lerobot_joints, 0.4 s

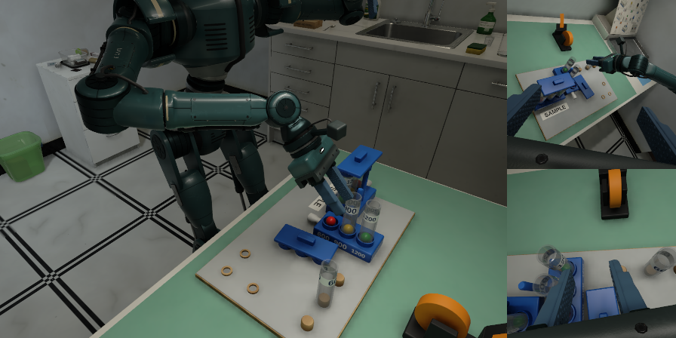R joints 77 45 -87 99 -131 56 49, 601 -170 177, 63 16 -76, 26 -96 1, 40. L joints 63 69 -20 135 -79 70 41, 371 164 459, 54 -67 -51, -57 -74 36, 110. Torso joints 440. Base. Camera 840 -650 597, -58 59 -56, 71 70 -1
{"right_j1.pos": 76.7, "right_j2.pos": 44.9, "right_j3.pos": -86.8, "right_j4.pos": 98.8, "right_j5.pos": -130.5, "right_j6.pos": 55.7, "right_j7.pos": 49.1, "right_grip.pos": 37, "left_j1.pos": 62.8, "left_j2.pos": 69.3, "left_j3.pos": -19.9, "left_j4.pos": 135.4, "left_j5.pos": -78.8, "left_j6.pos": 70.0, "left_j7.pos": 40.6, "left_grip.pos": 100, "t1.pos": 439.8, "forward.pos": 0.0, "left.pos": 0.0, "turn_left.pos": 0.0}

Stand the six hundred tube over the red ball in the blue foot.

{"right_j1.pos": 74.4, "right_j2.pos": 40.8, "right_j3.pos": -85.0, "right_j4.pos": 95.0, "right_j5.pos": -141.1, "right_j6.pos": 69.2, "right_j7.pos": 70.7, "right_grip.pos": 37, "left_j1.pos": 62.7, "left_j2.pos": 69.4, "left_j3.pos": -19.9, "left_j4.pos": 135.4, "left_j5.pos": -78.8, "left_j6.pos": 70.0, "left_j7.pos": 40.6, "left_grip.pos": 100, "t1.pos": 439.7, "forward.pos": -0.1, "left.pos": 0.0, "turn_left.pos": 0.0}
